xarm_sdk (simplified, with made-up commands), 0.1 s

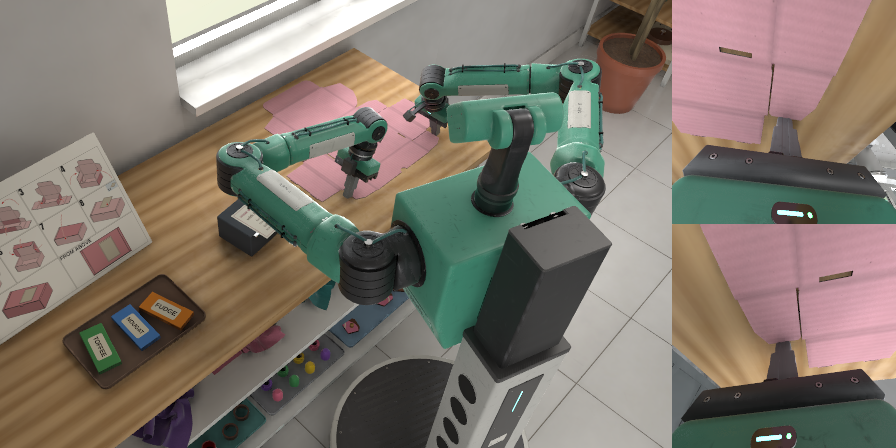R 635 -299 14, 9 -27 -96, 94 35 -2, 0. L 503 55 14, -9 26 -96, -94 -35 0, 0. Base. Camera -606 701 1293, 59 -33 -74, -43 -90 5
right.set_servo_cartesian([634.8, -299.2, 14.4, -179.0, 16.4, 110.9])
right.set_gripper_position(0)
left.set_servo_cartesian([503.3, 54.9, 14.3, -179.7, 15.8, -69.2])
left.set_gripper_position(0)
base.move(0.0, 0.0, 0.0)

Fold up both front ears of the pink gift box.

right.set_servo_cartesian([633.2, -294.3, 16.1, -179.0, 15.6, 111.3])
left.set_servo_cartesian([504.6, 51.2, 16.5, -179.7, 14.9, -69.2])
